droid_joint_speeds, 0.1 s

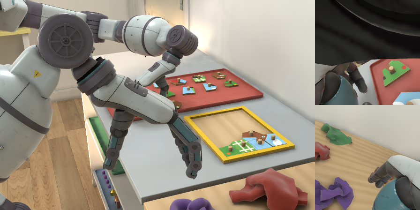R joints 63 54 -7 118 53 -98 27, 682 -397 263, 0 0 -100, 100 0 0, 119, tips 21 -14 152, 30 130 154, 6 130 155. L joints 80 56 -57 100 106 -104 -105, 577 301 51, -1 -2 -100, 85 53 -2, 10, tips 24 -37 133, 26 -80 135, 9 -55 93. Torso joints 410. Base. Camera 787 -1025 654, -13 90 -41, 99 12 -4

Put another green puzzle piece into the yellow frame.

[0.02, 0.00, 0.00, 0.00, 0.00, -0.01, 0.00, 0.00, 0.000, 0.000, 0.000, 0.000, 0.000, 0.000, 0.000, 0.000, 0.000, -0.07, 0.32, -0.11, 0.50, -0.05, -0.11, -0.38, 0.92, 0.000, 0.000, 0.000, 0.000, 0.000, 0.000, 0.000, 0.000, 0.000, -0.005, 0.000, 0.000, 0.00]
